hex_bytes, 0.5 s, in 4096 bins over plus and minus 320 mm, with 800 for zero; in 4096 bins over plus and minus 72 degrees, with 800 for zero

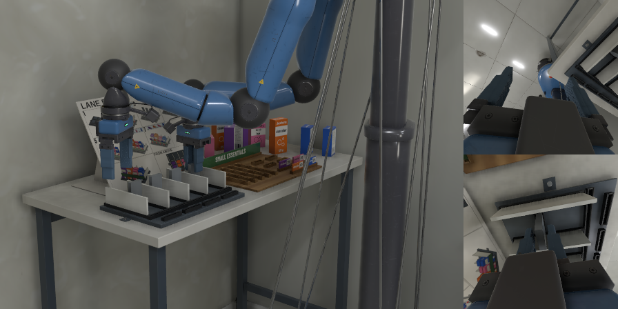R -109 572 2067, 0 100 1, 78 0 -63, 25. L -270 465 1663, 0 100 0, 26 0 97, 94. Base. Camera 640, 0 25 97, 100 0 0

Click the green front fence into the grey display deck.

8B07CF6E3800800800BC6800800800800800800000800800800
